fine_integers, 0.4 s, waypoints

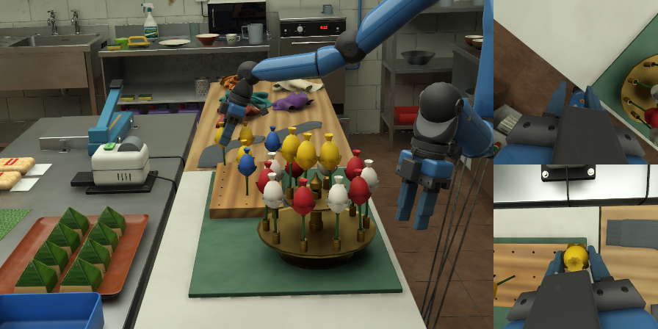R 740 -325 129, 41 7 -91, 17 -98 0, 47. L 333 502 218, 21 12 -97, 50 -87 0, 38. Base. Camera 605 1625 738, 3 -94 -34, -100 -2 -4
74043,-32456,12945,-30204,-2650,-6637,4654,33314,50199,21783,-29538,-7886,-3666,3754,0,0,0

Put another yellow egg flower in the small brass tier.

74005,-32486,14934,-30208,-2644,-6660,4151,33378,50202,21756,-29544,-7818,-3651,3754,22,7,-4
